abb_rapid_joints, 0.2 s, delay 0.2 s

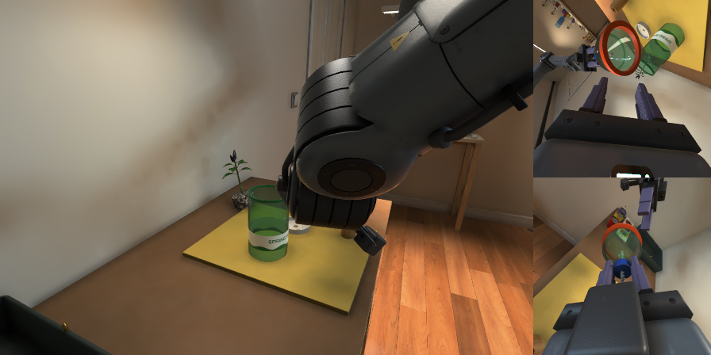R joints -4 42 -62 108 -18 3 -47, 193 33 260, 12 92 -37, 61 23 76, 31. L joints -28 59 -22 102 -36 35 37, 225 213 279, 18 -93 -31, 79 33 -52, 50. Torso joints 771. Base. Camera 176 670 443, 25 -91 -33, -96 -27 2
T_ROB_R: MoveAbsJ [-3.9,41.5,-62.2,107.6,-17.8,3.0,-47.0], vmax, fine, tool0;
T_ROB_R: g_MoveTo 31.1;
T_ROB_L: MoveAbsJ [-27.8,59.3,-22.3,102.0,-35.9,35.4,37.3], vmax, fine, tool0;
T_ROB_L: g_MoveTo 50.0;
Set_torso [771.5];
Set_base [0.0,0.0,0.0];

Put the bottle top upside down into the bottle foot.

T_ROB_R: MoveAbsJ [-1.8,46.9,-65.3,102.4,-12.2,29.8,-78.3], vmax, fine, tool0;
T_ROB_R: g_MoveTo 0.0;
T_ROB_L: MoveAbsJ [-8.6,51.2,-30.7,91.7,-62.1,44.4,69.9], vmax, fine, tool0;
